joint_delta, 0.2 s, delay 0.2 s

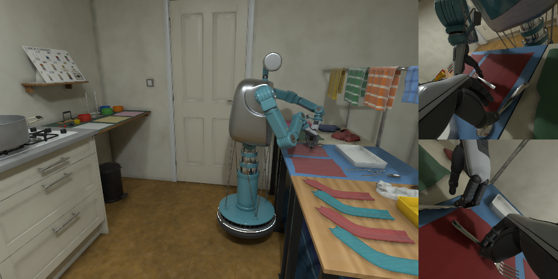R joints 35 7 -60 111 -6 -99 59, 428 5 817, 0 0 -100, 100 0 0, 2, tips 14 36 125, 20 53 126, 4 53 125. L joints 84 38 -97 84 118 -60 -78, 469 136 828, 0 0 -100, 34 94 0, 23, tips 15 -28 124, 21 -65 125, 4 -65 125. Torso joints 278. Base. Camera 2 -1649 1322, -18 94 -29, 98 18 0

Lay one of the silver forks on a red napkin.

R491502496483491521509498t501517494i500490496m501494497 L500500500500500500500499t500500499i500500500m500500500
